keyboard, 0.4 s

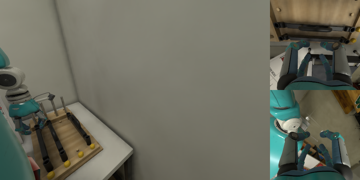R 117 -270 -416, 13 98 -14, -68 -1 -73, 40, tips 0 -27 123, 27 0 123, 0 27 123, -27 0 123. L -424 309 331, 0 100 0, 100 0 10, 42, tips 0 28 123, 27 0 123, 0 -27 123, -27 0 123. Base. Head 43 23. Camera 439, 0 39 92, 100 0 0

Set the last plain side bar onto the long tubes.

L> a3 f13 s3 e3
